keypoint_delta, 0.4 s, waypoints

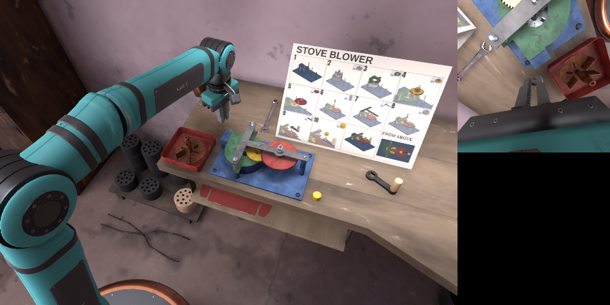R -68 684 704, 0 100 0, -70 0 -71, 12. Camera 1583, -6 77 63, 100 7 0

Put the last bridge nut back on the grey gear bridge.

R570475476475500495525500501
